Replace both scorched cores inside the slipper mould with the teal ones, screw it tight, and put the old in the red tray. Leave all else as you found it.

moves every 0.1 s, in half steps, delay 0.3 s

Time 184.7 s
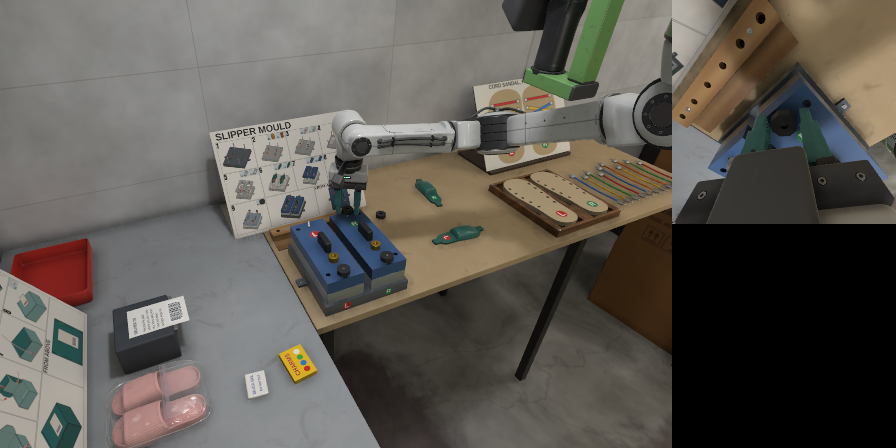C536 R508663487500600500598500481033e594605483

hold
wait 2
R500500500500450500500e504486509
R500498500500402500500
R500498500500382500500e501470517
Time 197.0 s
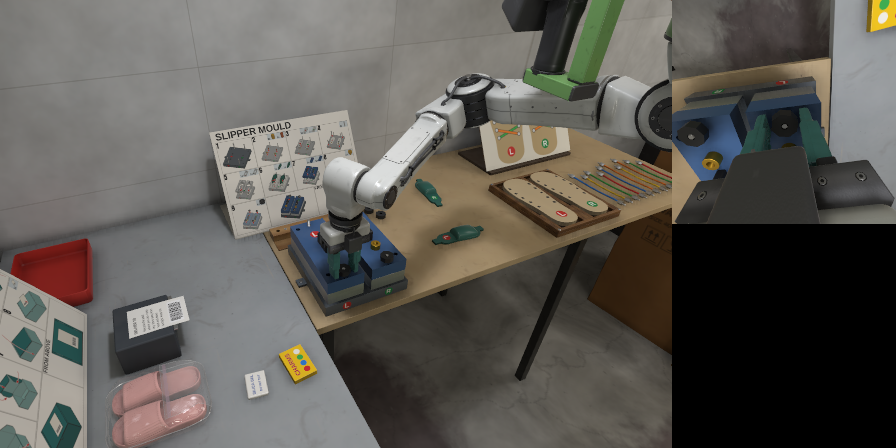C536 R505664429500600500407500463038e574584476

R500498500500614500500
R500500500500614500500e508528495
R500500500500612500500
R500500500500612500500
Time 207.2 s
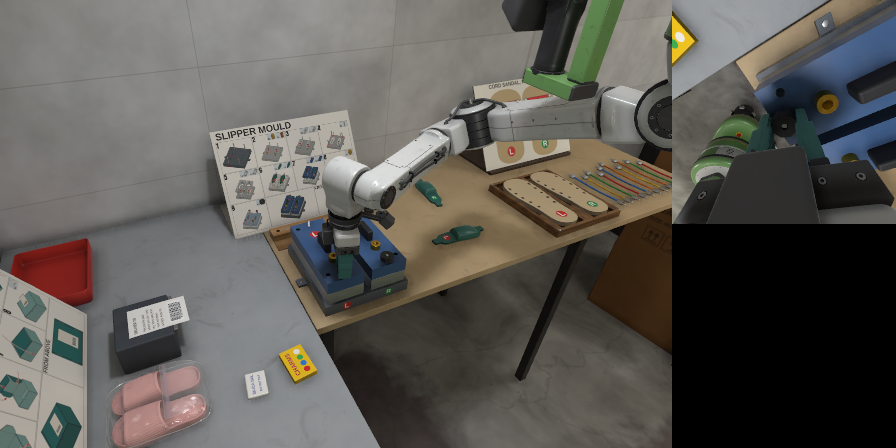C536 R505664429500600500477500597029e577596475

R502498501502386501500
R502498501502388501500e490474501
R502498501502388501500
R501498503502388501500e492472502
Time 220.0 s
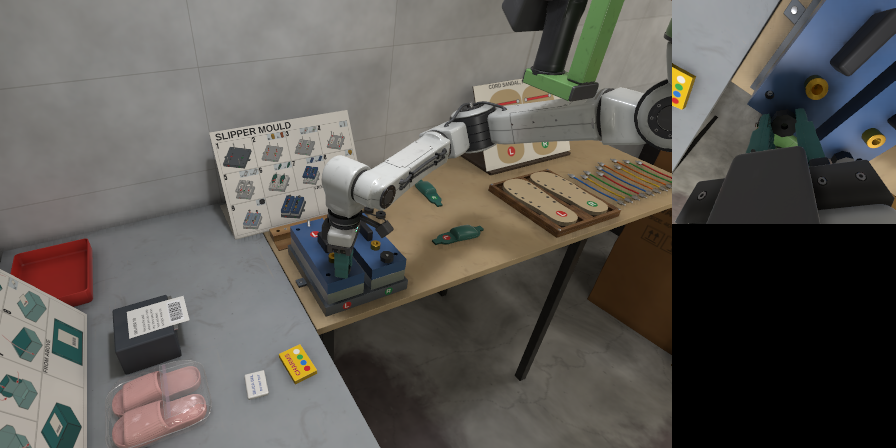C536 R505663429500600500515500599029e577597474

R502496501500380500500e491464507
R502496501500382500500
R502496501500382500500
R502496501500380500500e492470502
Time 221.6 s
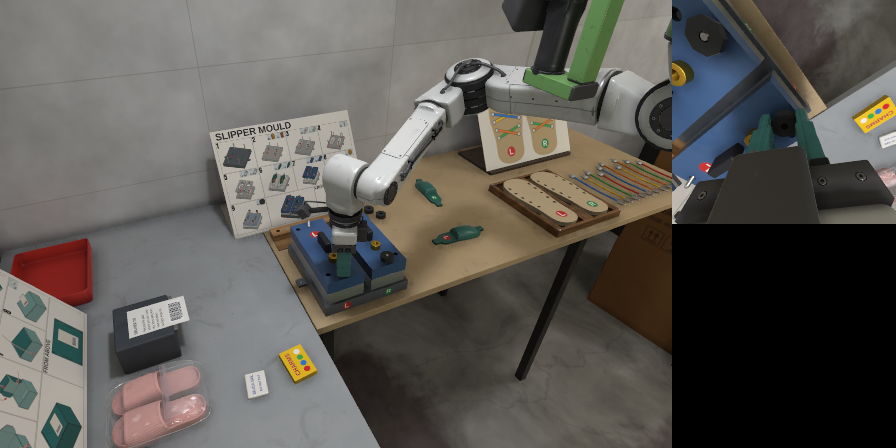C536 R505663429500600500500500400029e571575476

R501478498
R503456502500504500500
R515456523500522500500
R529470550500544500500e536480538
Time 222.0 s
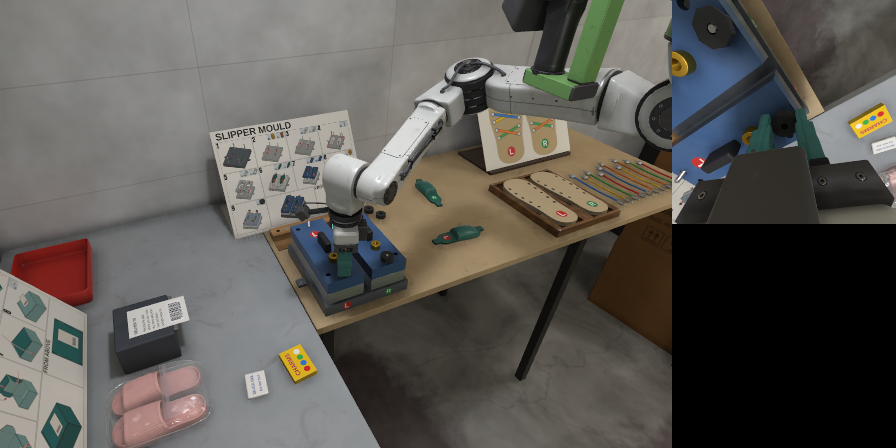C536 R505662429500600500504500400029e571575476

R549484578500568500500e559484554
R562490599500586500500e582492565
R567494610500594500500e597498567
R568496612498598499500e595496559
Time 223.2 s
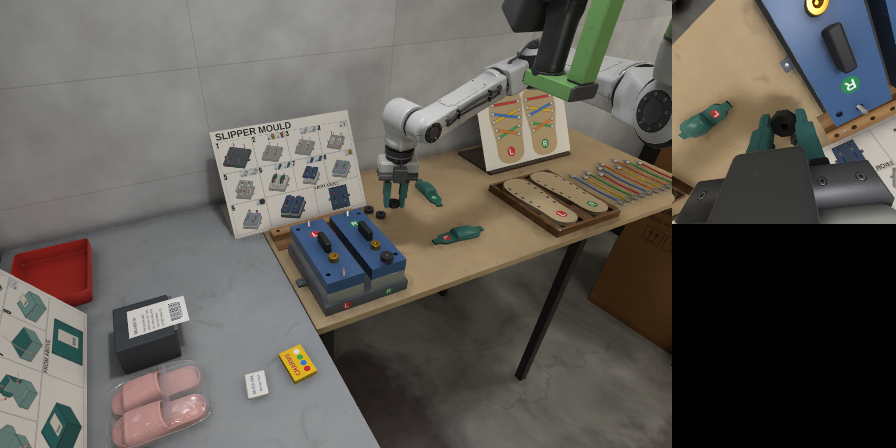C536 R538654481500600500400500497029e618571503

R550584581500598500500e542562492
R539600560503594499500e524572486
R524594535503578499500
R510578515502560501500
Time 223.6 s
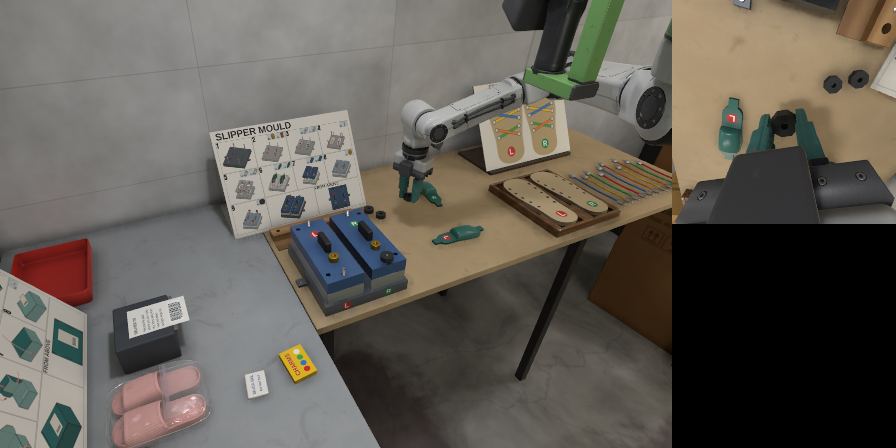C536 R553665506500600499431501572029e634577504

R502556504500534500500
R500538500
R498520499
R498508499502498501511
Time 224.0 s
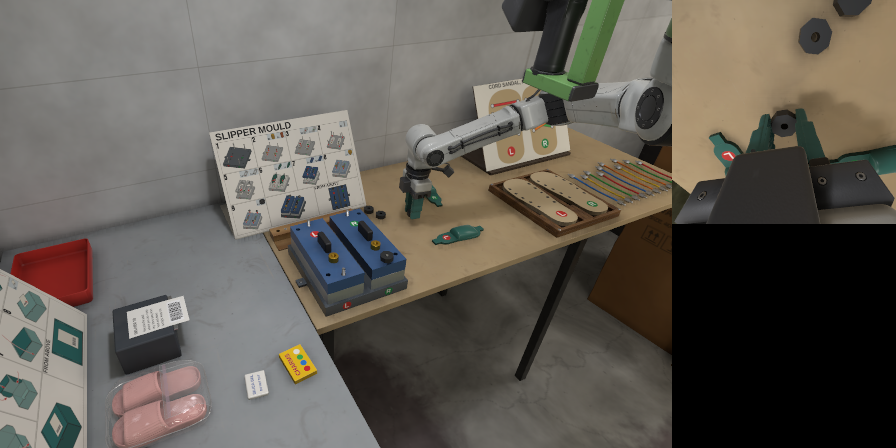C536 R558684512500600500477500597029e637592500

R498502499
R498500499500500500500
hold
hold
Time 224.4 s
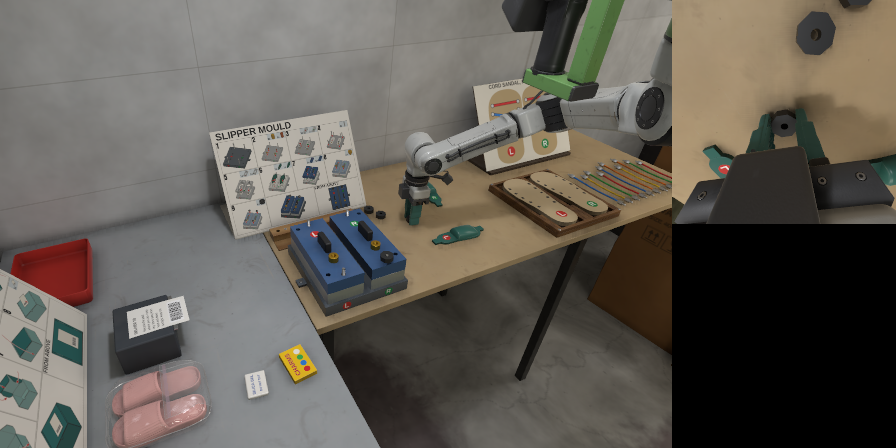C536 R558688512500600500478500598029e636596499

hold
hold
hold
R501474498500506500500
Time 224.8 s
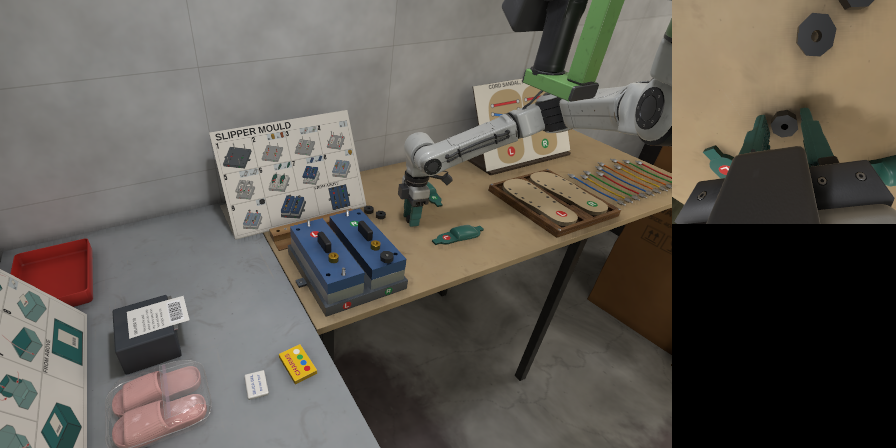C536 R558688512500600500478500598040e636596499

R500444496500516500500e513470510
R495414485500536500500e515460514
R488398470500556500500e513460513
R480398439500568500500e502472508
R469412412498572499500e486486504
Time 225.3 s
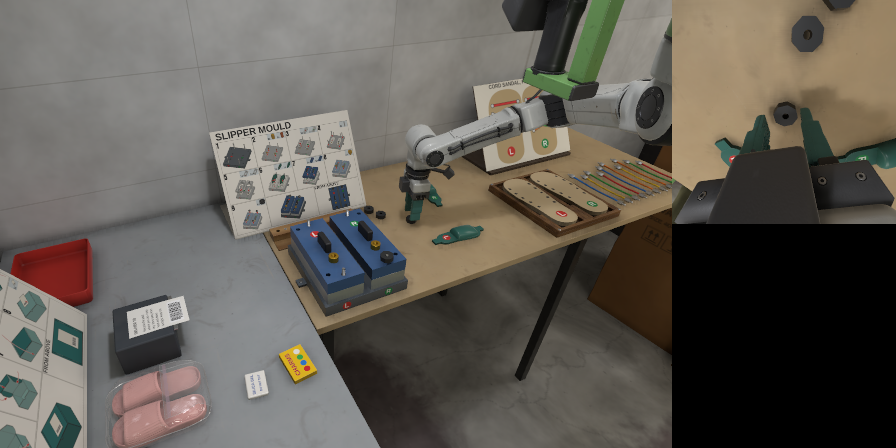C536 R557680511500600500487500599040e637593500

R459438392498572499500e466504498
R457460381500572500500e453518493
R454478373500574500500e439534485
R454492370498574499500e427542478
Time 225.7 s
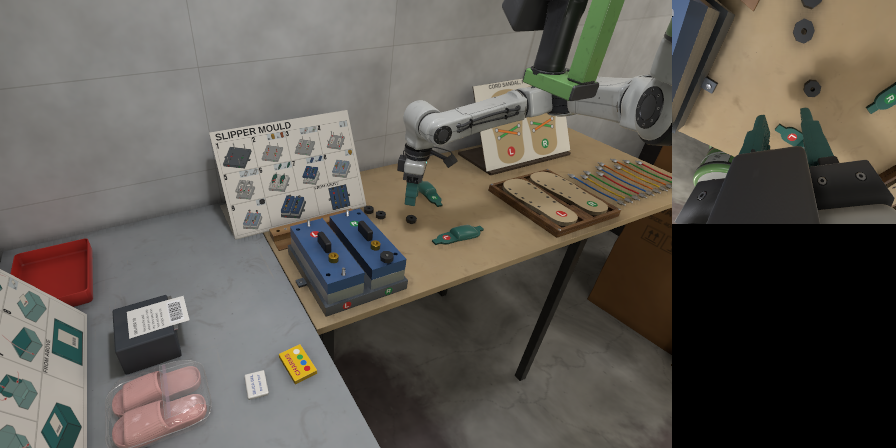C536 R552660497500600500536500593040e638587502

R453498372498572499500e421544472
R454500373500572500500e419546464
R455504376500572500500e419548457
R458508387500566500500e424546452
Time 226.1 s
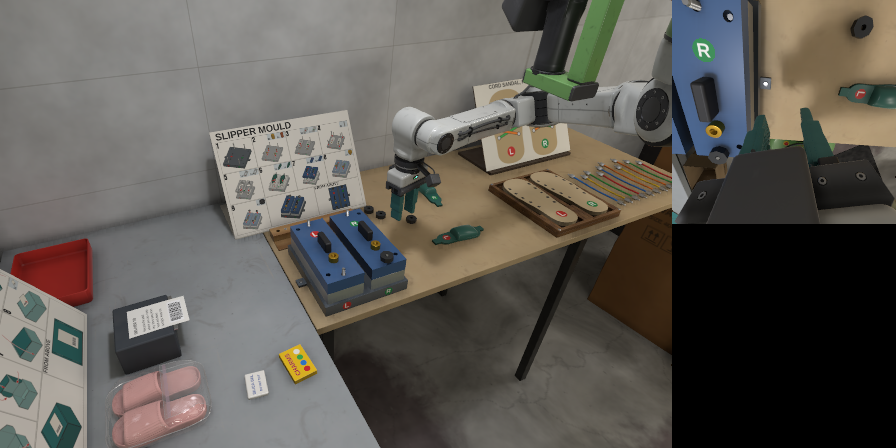C536 R542656470500600500579500561040e625593499

R470518417500550500500e446540458
R482526448499534502500e471530471
R491534476499518502500
R498534492500506500480
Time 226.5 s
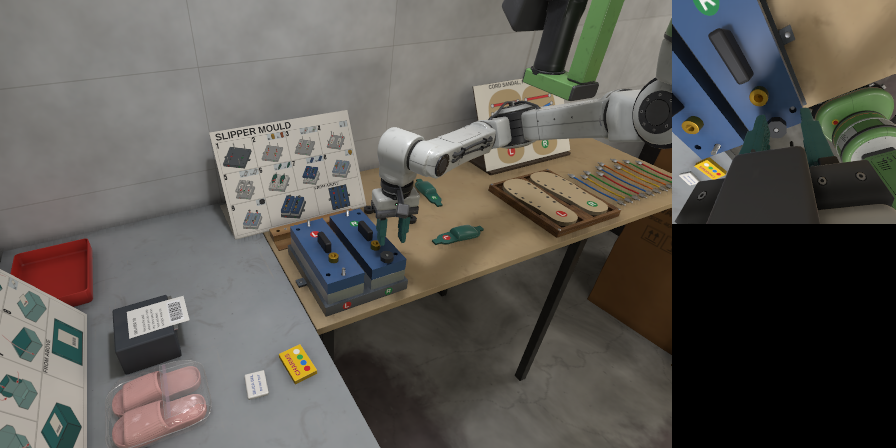C536 R532657445501600500599499516040e607603490

R500522500500500500500
hold
hold
hold
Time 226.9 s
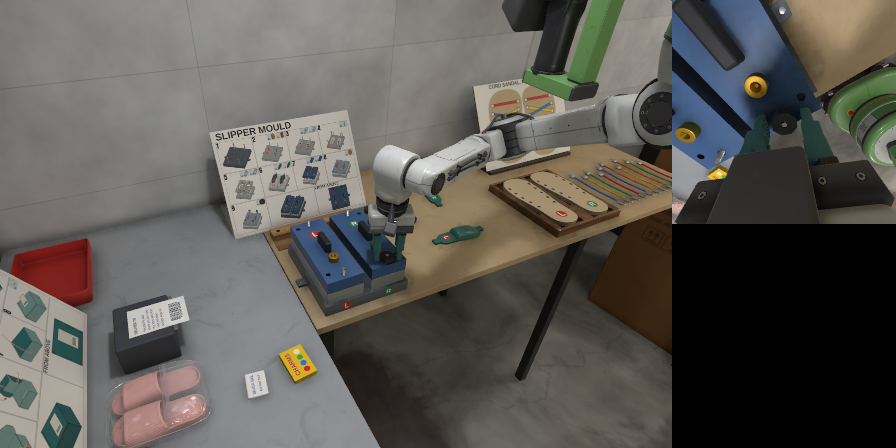C536 R530664441501600500600499504040e603608486

hold
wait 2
R500498500500450500500
R500498500500400500500e488454521
R500498500500380500500
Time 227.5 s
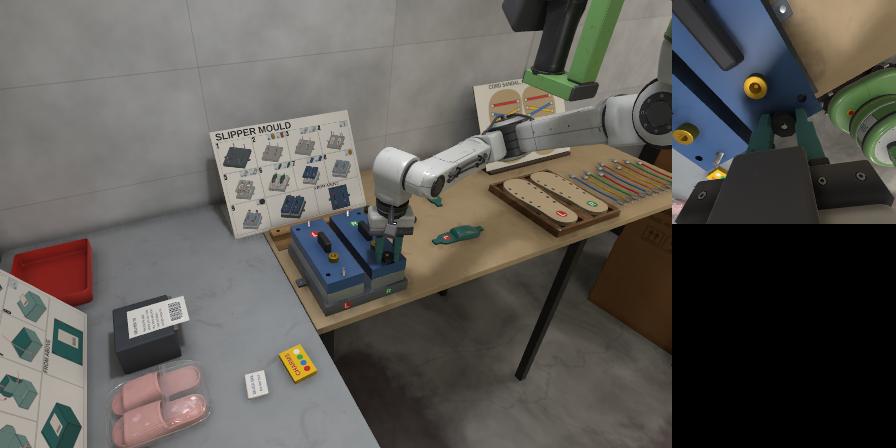C536 R530665441500600500600500504029e603609485

R502498501500380500500e486446520
R502498501500380500500
R502498501500380500500e485448514
R500498500500380500500
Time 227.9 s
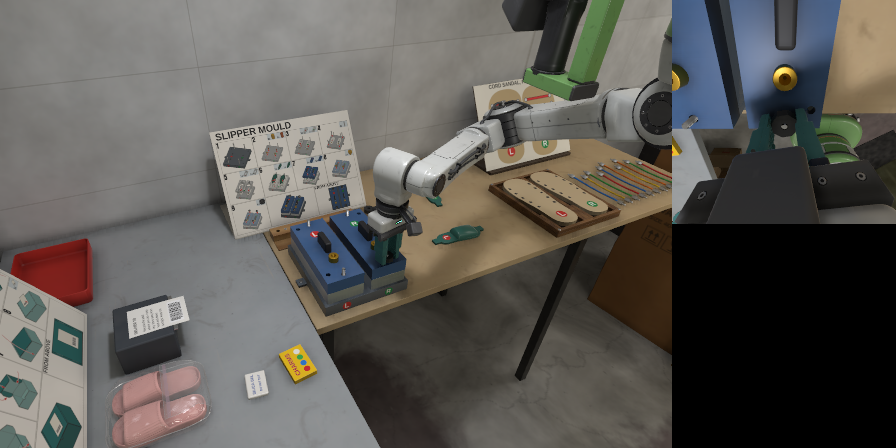C536 R530665441500600500581500559029e601602488

R502498501500380500500e485452510
R502498501500380500500
R502498501500380500500e484454504
R502498501500380500500
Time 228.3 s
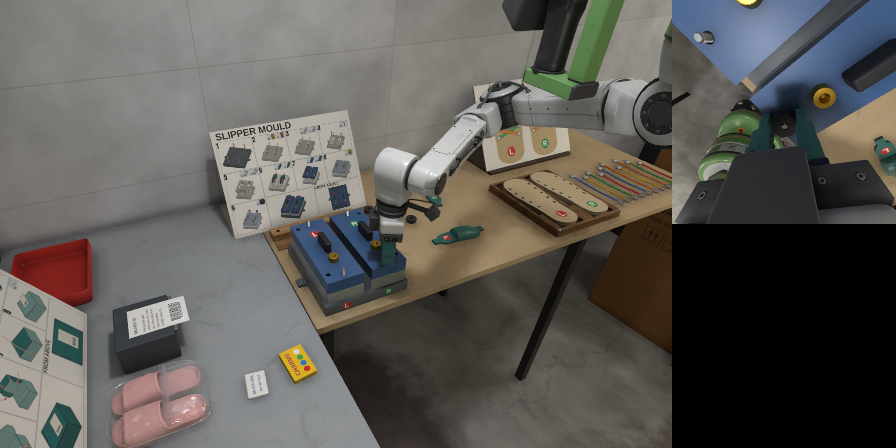C536 R530665441500600500505500600029e598591491

R502498501500380500500e483454501
R502498501500380500500
R502498501500380500500
R502498501500380500500e483456497
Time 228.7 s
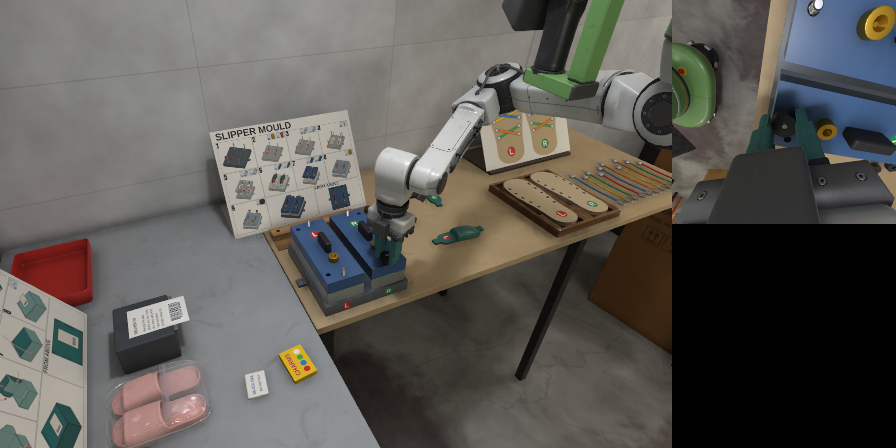C536 R530664440500600500418500558029e595582492

R502498501500378500500
R500498500500378500500
R500498500500380500500e485464491
R500498500500380500500
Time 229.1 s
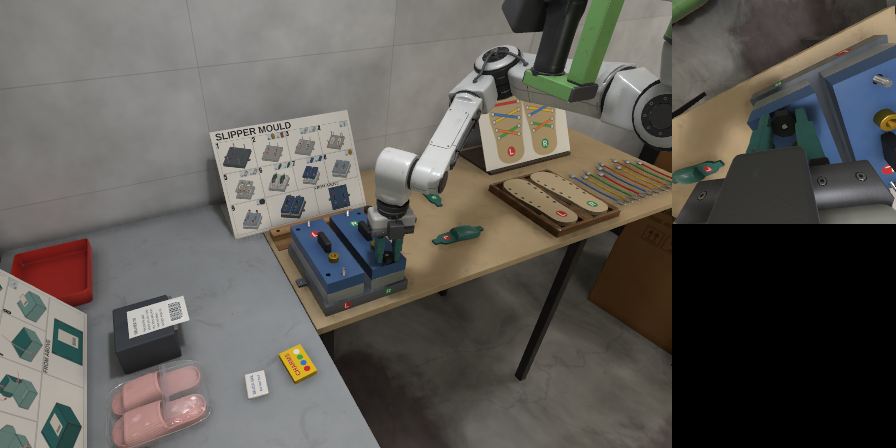C536 R530664440500600500401500483029e591573492

R500498500500380500500
R500498500500380500500e486468492
R500498500500384500510
R500498500500404500509e487476490
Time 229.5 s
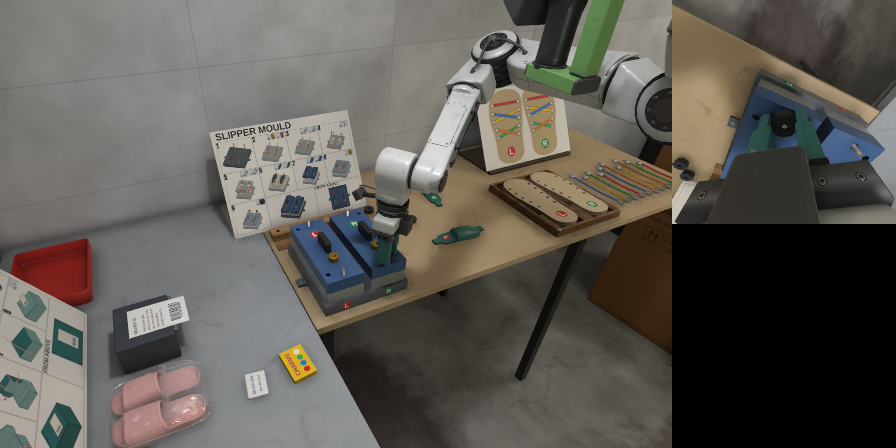C536 R530664441500600500462500407029e588565491

R500498500500428500500
R500498500500460500500
hold
hold
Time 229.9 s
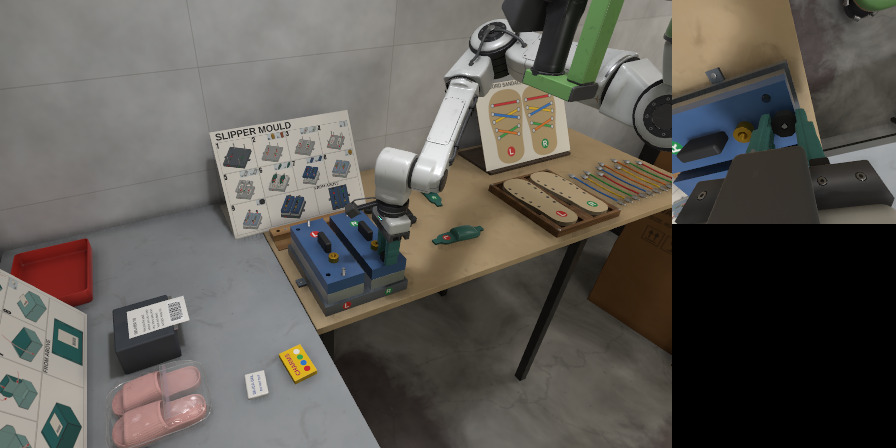C536 R530664441500600500537500407029e585560489

hold
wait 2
R500500500500550500500e503510502
R500500500500600500500
R502500501500618500500e514528511
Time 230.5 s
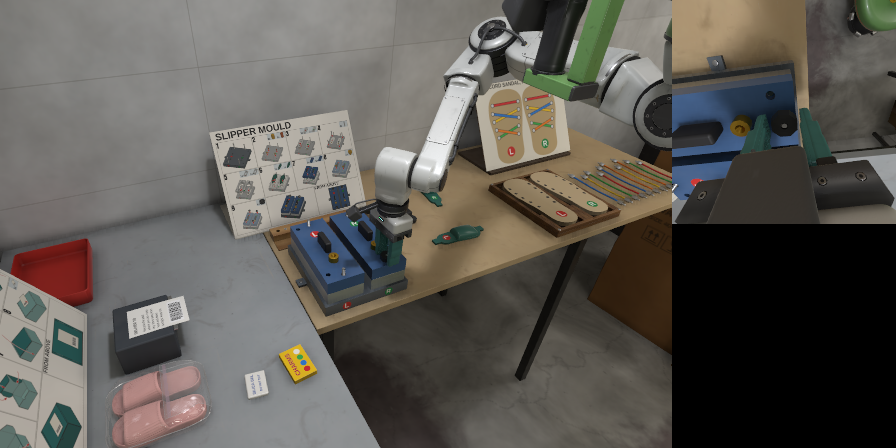C536 R530664441500600500548500412038e584558488

R500498500500620500500
R500500500502620501500e512532507
R501502498500620500500
R500500500500620500500e513532505
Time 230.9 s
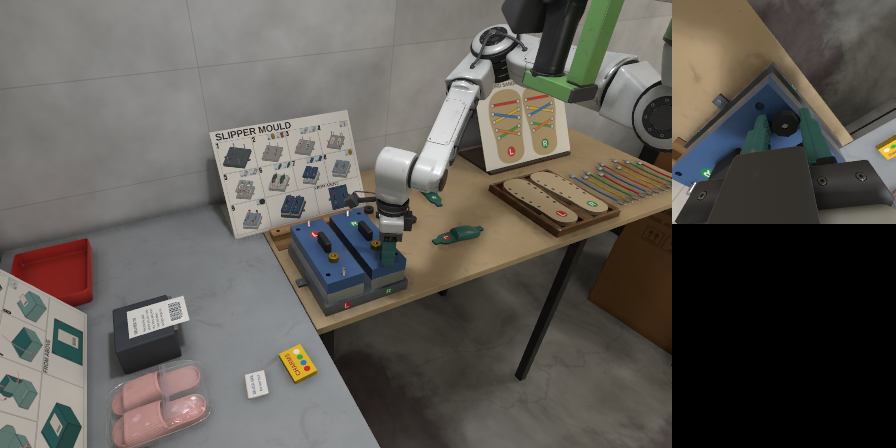C536 R530664441500600500481500402038e586562490

R500500500500620500500
R500498500500620500500e515530506
R501500498500620500500
R501500498500620500500
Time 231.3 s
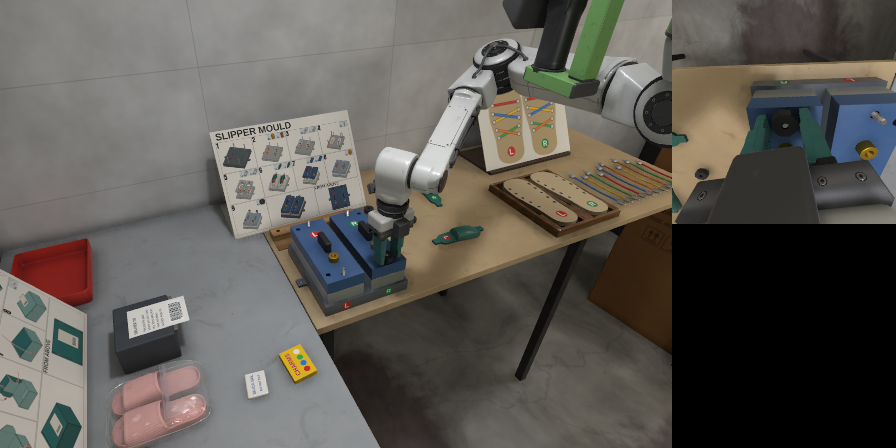C536 R530664441500600500411500454038e590569492

R500498500500620500500e515536502
R502500501500620500500
R500500500501620498500
R500500500500620500500e512540495
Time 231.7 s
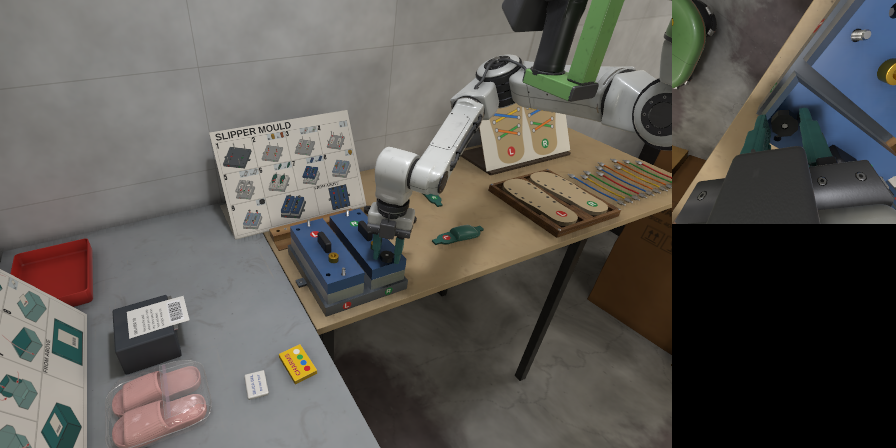C536 R530664440500600500409500541038e593578493

R500500500500620500500
R500500500500620500500
R500500500500620500500e515546490
R501500498500620500500
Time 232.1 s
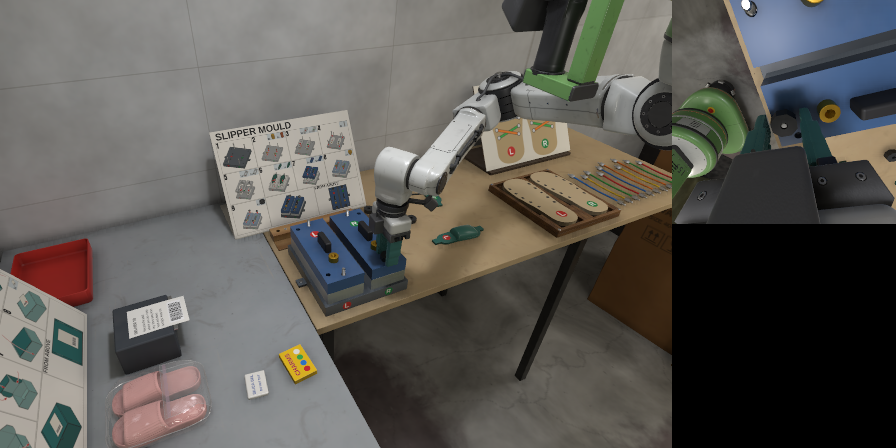C536 R530664441500600500475500597038e596586492

R500500500500620500500e514546488
R500500500500620500500
R500498500500620500500e515548483
R501500498500620500500
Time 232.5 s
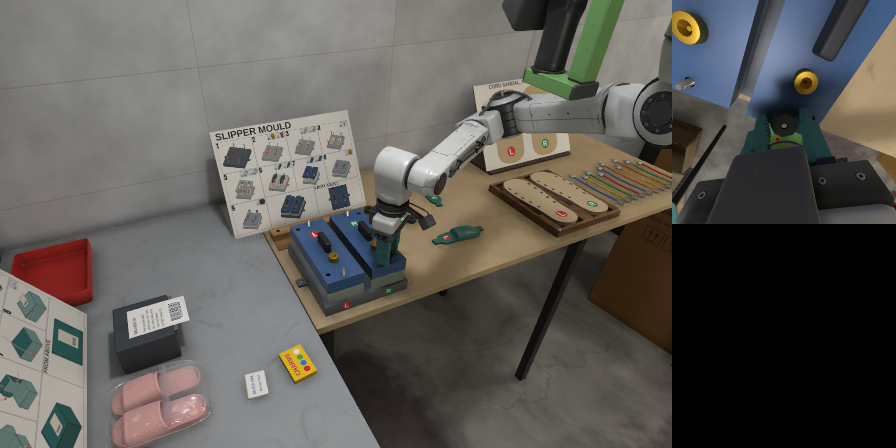C536 R530664441500600500560500580038e600596490

R500500500500616500482e514550476
R501500498500596500500
R500500500500572500500
R500500500500540500500e502514492
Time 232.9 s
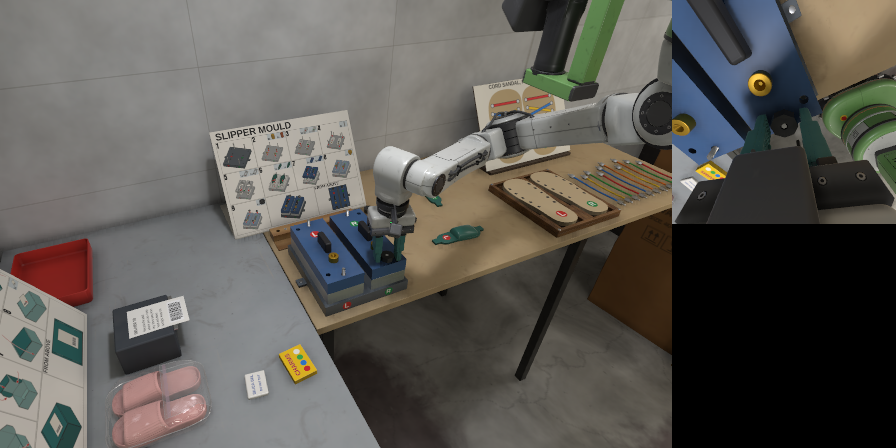C536 R530664441500600500599500515038e603607486

hold
hold
hold
hold
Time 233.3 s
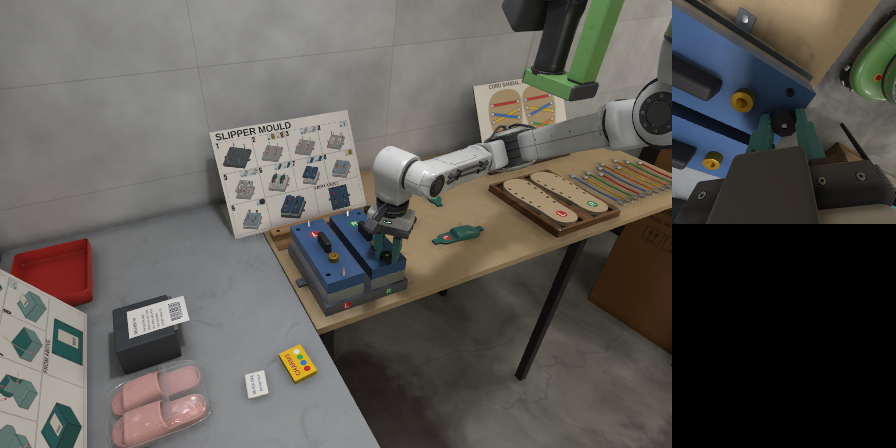C536 R530664440500600499592500460029e605614482

hold
R502500501502450501500
R502500501502400501500e488454523
R502500501502380501500
R502500501502380501500e483444525
R502500501502378501500
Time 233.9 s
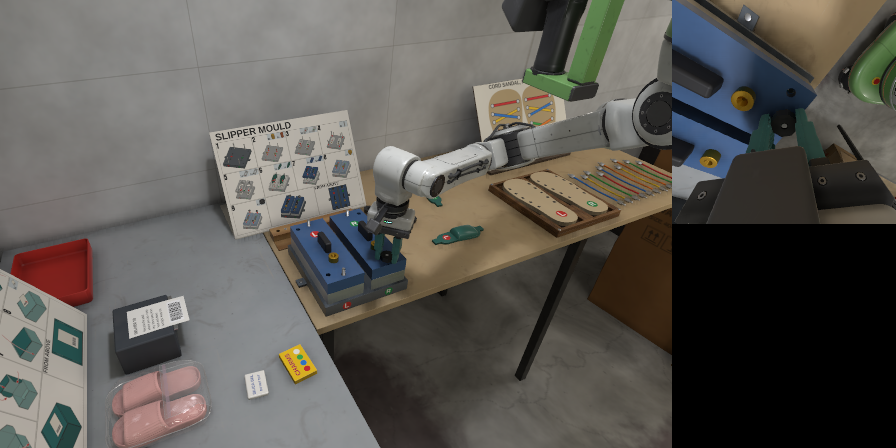C536 R530664440500600499596500473029e605613484

R502500501502378501500
R502500501500378500500e482446515
R502500501500378500500
R502500501502378501500e482448510
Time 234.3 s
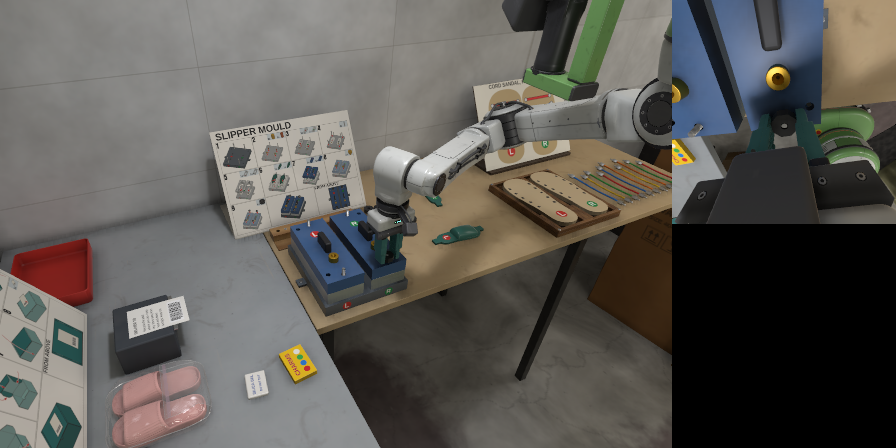C536 R530664441500600500582500558029e601601489

R502498501502378501500
R502498501502378501500
R502498501502378501500e482454503
R500498500502378501500
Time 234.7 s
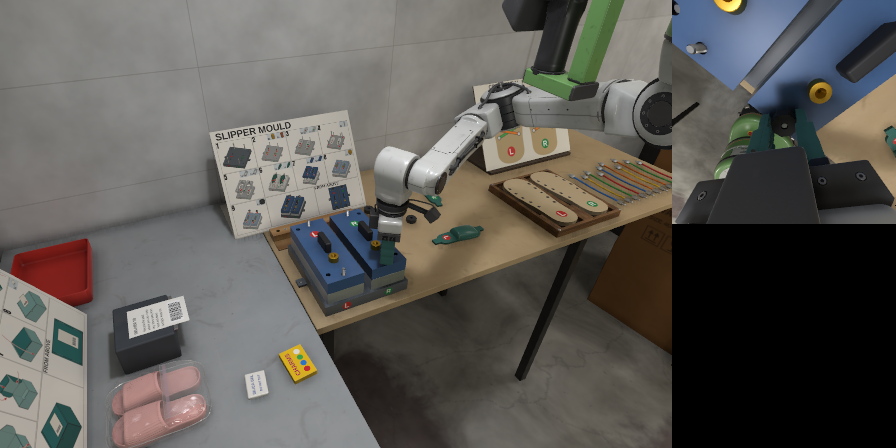C536 R530664441500600500506500600029e598590492

R500498500502378501500e483452501
R500498500502378501500
R502500501502380501500
R502500501502380501500e484462495
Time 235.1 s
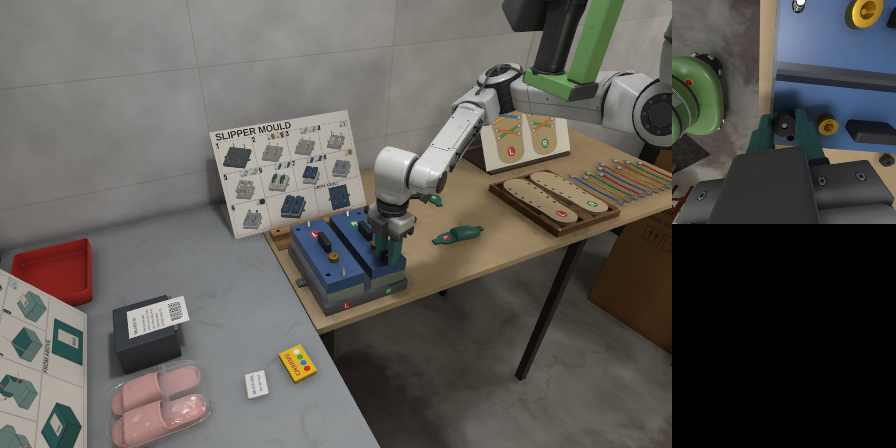C536 R530664441500600500426500567029e595581493

R502500501500380500500
R500500500500380500500e483464493
R500500500500380500500
R500500500500380500500e485464494
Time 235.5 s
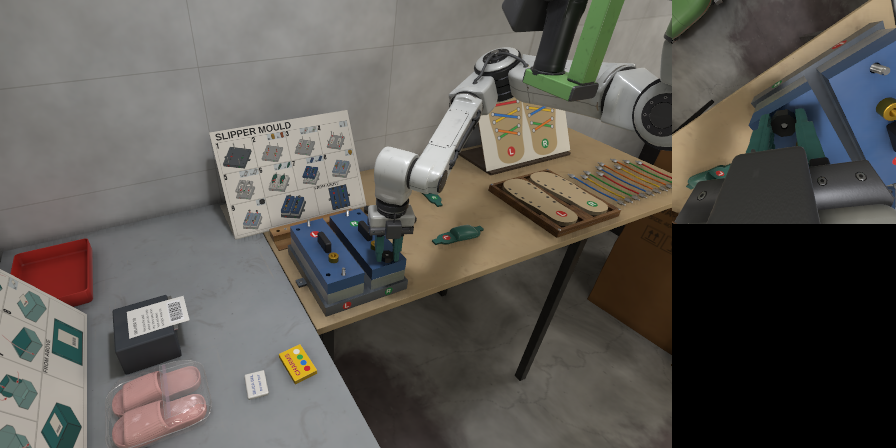C536 R530664441500600500401500483029e591573492

R502500501500380500500
R502498501500380500500e488464493
R500498500500382500510
R500500500500402500509
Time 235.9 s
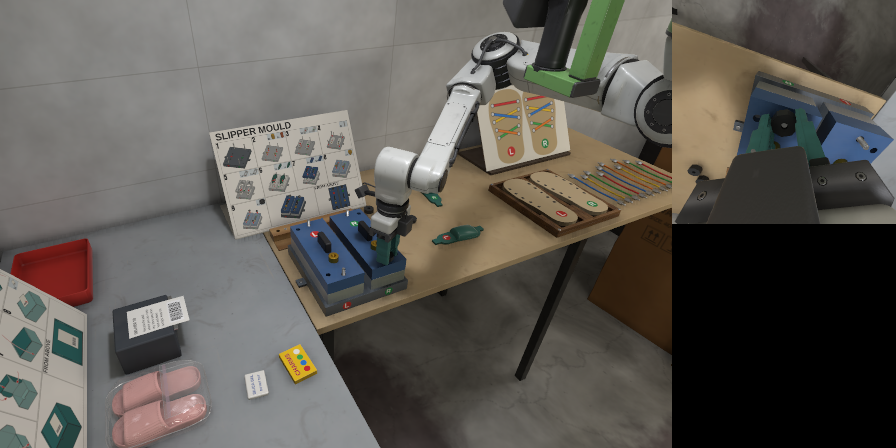C536 R530664441500600500451500413029e588565490

R500500500500428500500e491482492
R502500501500460500500
R500498500
hold
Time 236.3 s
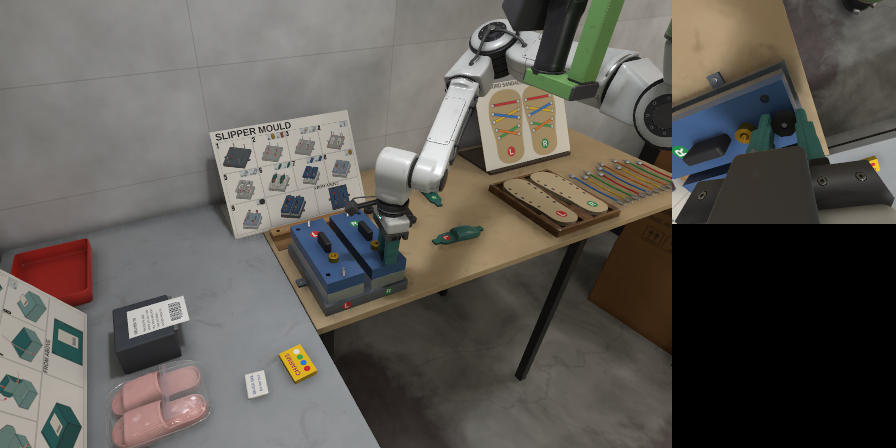C536 R530664441500600500532500405029e585559489

hold
hold
hold
hold
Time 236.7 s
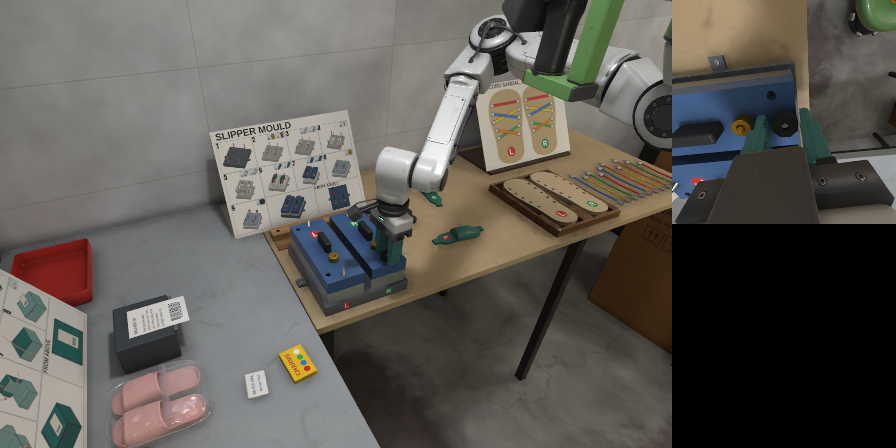C536 R530664441500600500548500412038e584557488

R501500498500550500500
R501500498500600500500e511526509
R502500501500618500500
R500498500500620500500e513530510
R500498500500620500500
R500500500500620500500e515526509
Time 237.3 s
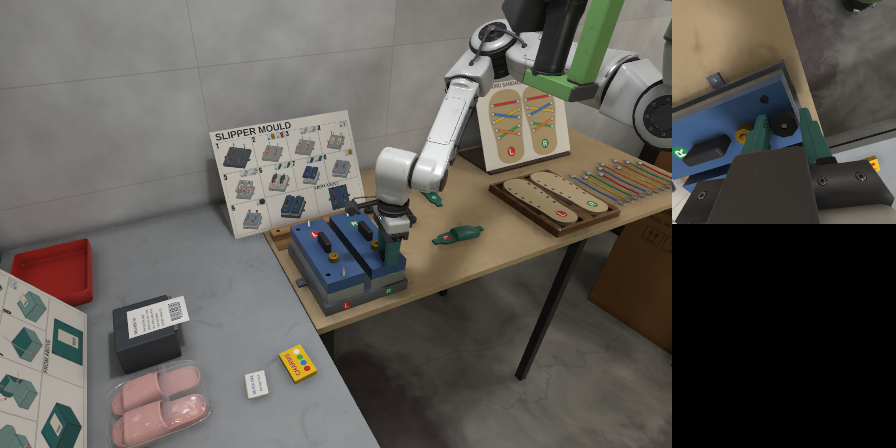C536 R531664441500600500514500401038e585560489

R502500501500620500500
R500500500502620501500
R501502498500620500500e513534505
R498500499500620500500
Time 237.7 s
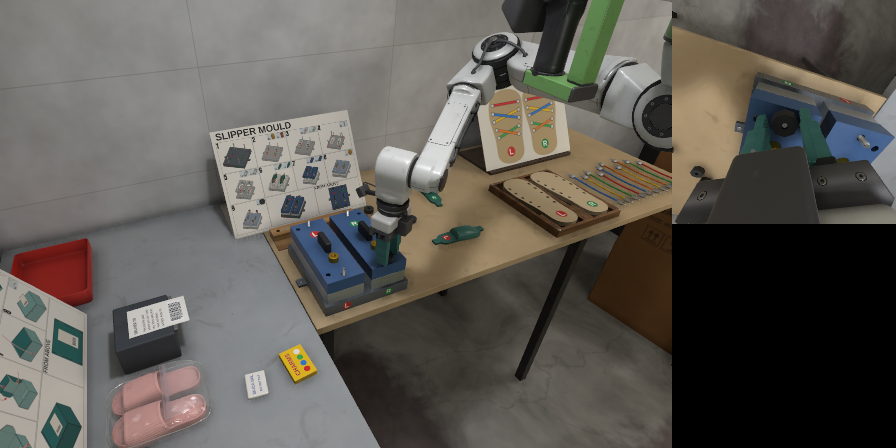C536 R531664441500600500431500427038e589567491

R500498500500620500500
R500498500500620500500e515536502
R502500501500620500500
R500500500500620500500
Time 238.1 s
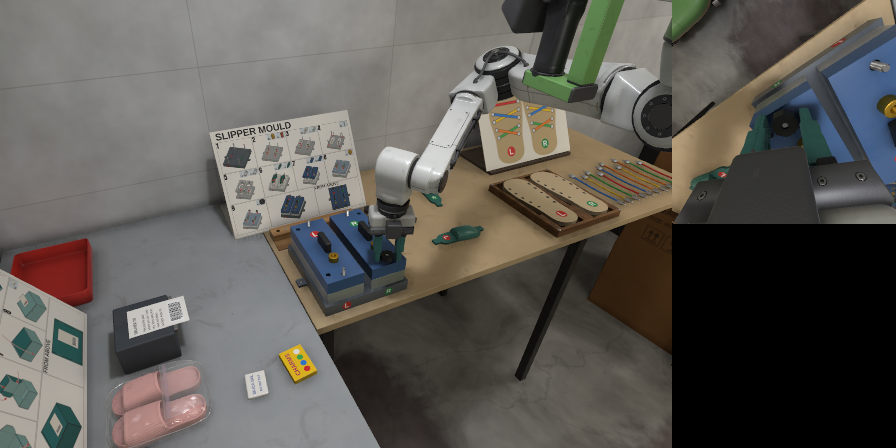C536 R530664441500600500400500508038e592574492

R501500498500620500500e514542496
R500500500500620500500
R499500502500620500500e515540495
R500500500500620500500
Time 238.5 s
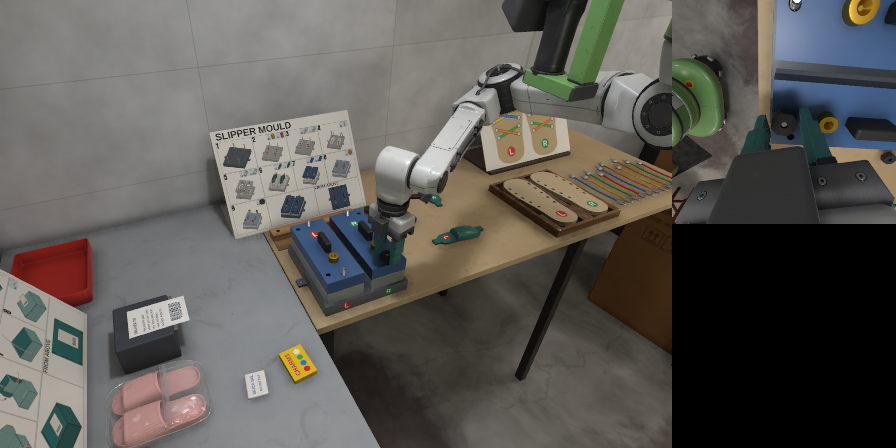C536 R531664441500600500435500576038e596584493

R501500498500620500500
R501500498500620500500e514548488
R500500500500620500500
R500500500500620500500e515548483
